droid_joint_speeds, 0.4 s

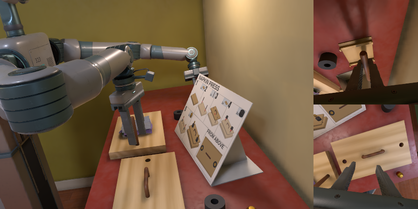R joints 92 54 -92 132 -92 90 -77, 466 -253 188, 5 -2 -100, -42 -91 0, 59. L joints 77 35 -86 47 120 -71 90, 779 267 84, 5 -58 -81, 100 -3 8, 16. Torso joints 749. Base. Camera 557 -965 565, -2 93 -36, 99 -3 -14

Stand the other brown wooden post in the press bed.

[0.00, 0.00, 0.00, 0.00, 0.00, 0.00, 0.00, 0.54, 0.22, 0.15, -0.06, 0.40, -0.15, -0.35, 0.04, 1.00, 0.000, 0.000, 0.000, 0.000]
